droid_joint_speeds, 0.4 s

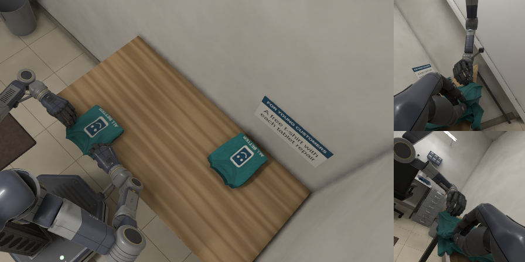R joints 65 65 -139 84 2 50 42, 329 -85 832, 0 67 -74, 13 73 67, 0, tips 15 47 122, 20 59 126, 4 56 125, -13 50 122, -28 52 109. L joints 19 -3 1 84 76 -103 -96, 331 79 832, 0 -67 -74, -14 73 -66, 0, tips 17 -45 122, 21 -59 126, 4 -53 125, -13 -50 121, -28 -51 109. Torso joints 614. Base. Camera 202 -593 2163, 34 21 -92, 70 -71 10

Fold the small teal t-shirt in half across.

[-0.14, -0.01, 0.11, -0.16, 0.03, 0.07, 0.08, 1.00, 0.000, 0.000, 0.000, 0.000, 0.000, 0.000, 0.000, 0.000, 0.000, 0.000, 0.000, 0.000, 0.000, 0.000, 0.000, -0.03, 0.18, -0.03, -0.16, 0.01, 0.06, 0.03, 1.00, 0.000, 0.000, 0.000, 0.000, 0.000, 0.000, 0.000, 0.000, 0.000, 0.000, 0.000, 0.000, 0.000, 0.000, 0.000, 0.000, -0.062, 0.000, 0.000]
